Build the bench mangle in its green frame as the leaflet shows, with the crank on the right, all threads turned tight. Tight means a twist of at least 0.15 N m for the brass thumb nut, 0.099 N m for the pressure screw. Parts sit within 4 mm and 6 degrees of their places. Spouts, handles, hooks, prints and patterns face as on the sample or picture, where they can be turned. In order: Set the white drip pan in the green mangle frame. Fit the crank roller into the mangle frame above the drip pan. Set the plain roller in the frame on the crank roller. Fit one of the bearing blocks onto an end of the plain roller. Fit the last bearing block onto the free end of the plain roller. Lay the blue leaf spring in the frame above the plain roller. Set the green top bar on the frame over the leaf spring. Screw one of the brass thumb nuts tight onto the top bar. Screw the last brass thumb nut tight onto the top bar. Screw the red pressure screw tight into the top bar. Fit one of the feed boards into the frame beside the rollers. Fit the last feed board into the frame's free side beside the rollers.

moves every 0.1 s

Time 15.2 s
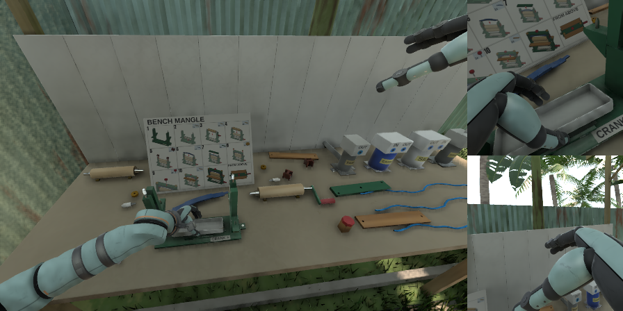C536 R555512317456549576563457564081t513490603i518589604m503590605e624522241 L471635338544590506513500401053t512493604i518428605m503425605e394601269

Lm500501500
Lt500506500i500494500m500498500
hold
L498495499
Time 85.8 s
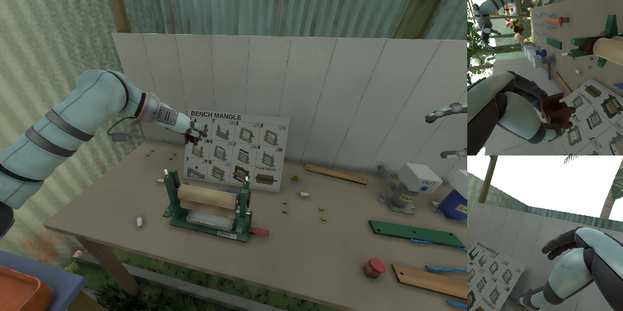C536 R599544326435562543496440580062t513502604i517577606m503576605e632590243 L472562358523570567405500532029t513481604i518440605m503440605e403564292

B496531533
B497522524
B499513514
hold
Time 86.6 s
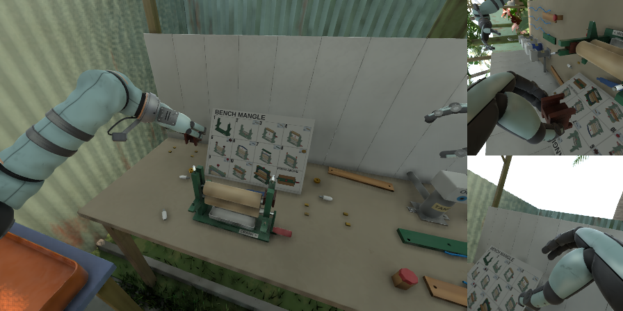C536 R598544326435562543496440580062t513502604i517577606m503576605e627590244 L472562358522570567405499532029t512481604i518440606m503440605e398564291

hold
hold
hold
L501498499
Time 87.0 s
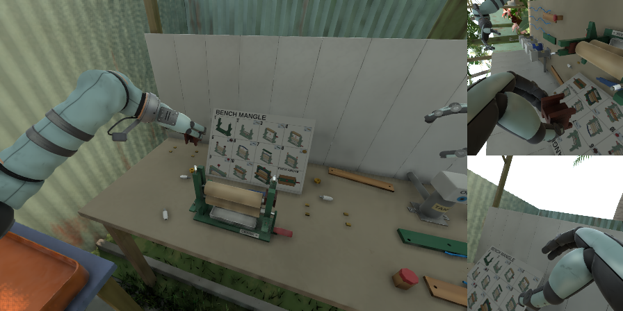C536 R598544326435562543496440580062t513502604i517577606m503576605e628590245 L472562358522570567405500532029t512481604i518440606m503440605e398564291

hold
L499500498
L498506498
L497513499
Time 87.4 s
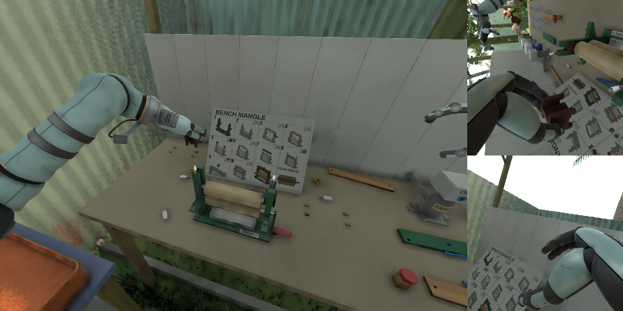C536 R598544326435562543496440580062t513502604i517577606m503576605e628590245 L472564358522570567405500532029t512481604i518440606m503440605e398564291

L497521499
L498527499
L498530499
L498530498
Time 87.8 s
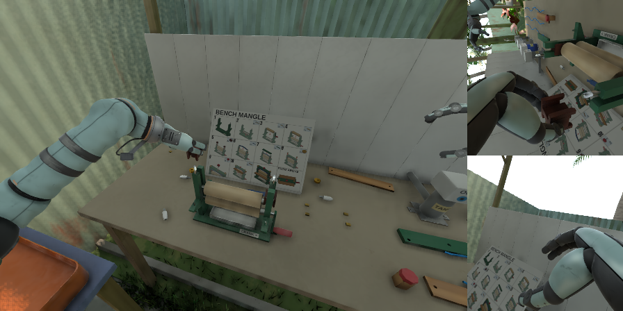C536 R598544326435562543496440580062t513502604i517577606m503576605e628590245 L471575358522570567405500532029t512481604i518440606m503440605e397572288

L499526498
L499520498
L499515499
L499510499
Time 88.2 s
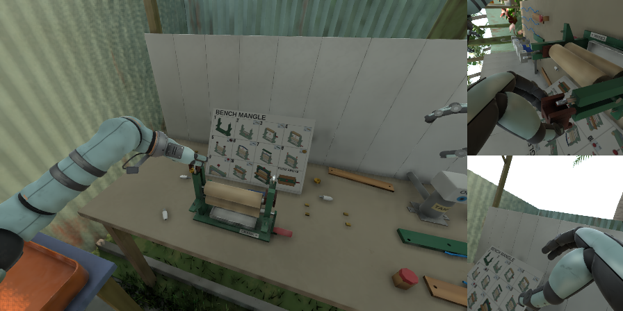C536 R598544326435562543496440580062t513502604i517577606m503576605e628590245 L471586358522570567405500532029t512481604i518440606m503440605e397578286

hold
hold
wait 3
L498498499
hold
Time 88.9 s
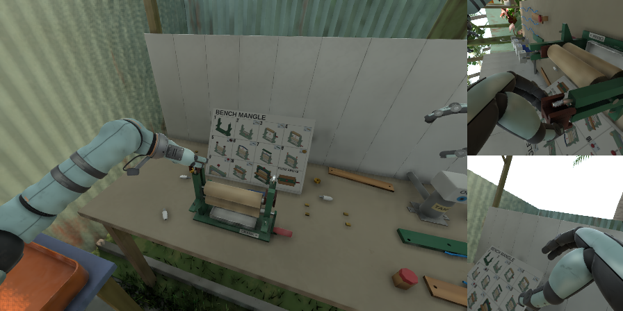C536 R598544326435562543496440580062t513502604i517577606m503576605e628590245 L471586358522570567405500532029t512481604i518440606m503440605e397579286

hold
L500499498
L501500497500499499500
L501503498
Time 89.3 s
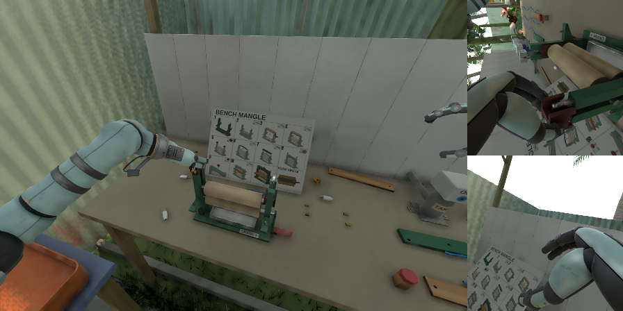C536 R598544326435562543496440580062t513502604i517577606m503576605e628590245 L472587358522570568405500531029t512481604i518440606m503440605e397579286

L499506499
L499507499
L499506499
hold
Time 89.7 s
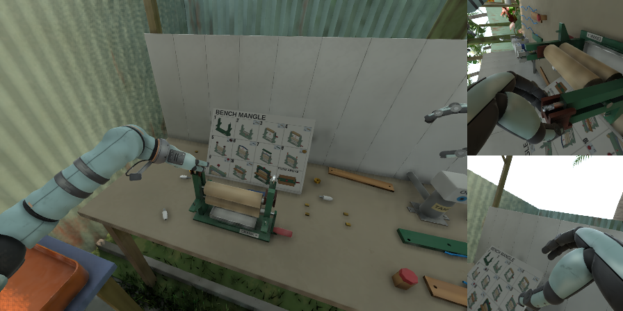C536 R598544326435562543496440580062t513502604i517577606m503576605e628590245 L472590358522570568405500531029t512481604i518440606m503440605e397582285

hold
L499499498
hold
hold
hold
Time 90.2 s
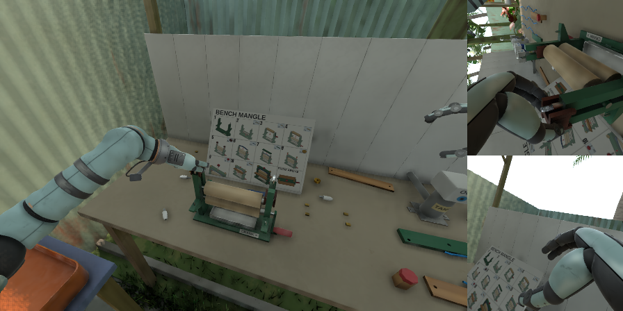C536 R598544326435562543496440580062t513502604i517577606m503576605e628590245 L472590358522570568405500531029t512481604i518440606m503440605e397582285

L498504499
L498510499499500499500
L498516499
L497520499499500499500
